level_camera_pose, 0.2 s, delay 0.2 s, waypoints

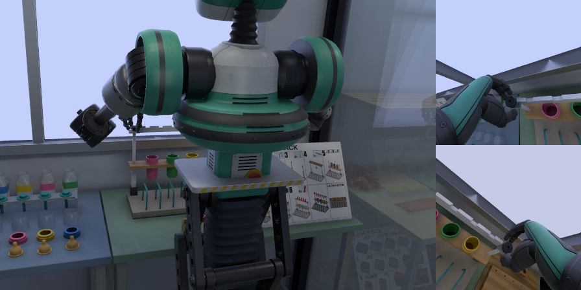R -2 435 1599, 2 100 0, -37 0 93, 35, tips 13 23 124, 24 72 125, 6 74 125, -9 40 62, -22 40 56. L -285 435 1502, 2 100 0, 70 -1 -71, 32, tips 16 -25 123, 24 -74 125, 4 -68 124, -9 -40 62, -22 -39 56. Base. Camera 724, 2 31 95, 100 -6 0
R500609650502600500463500593035t500500500i500500500m500500500r500500500l500500500 L429609626502600500570499429032t500500500i500500500m500500500r500500500l500500500 B500500500

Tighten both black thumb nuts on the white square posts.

R499608650501600500426501567034t502501500i500498500m500497500r500500504l500499504 L429609626501600500595499468034t499501501i500504500m503497501r500500504l500500503
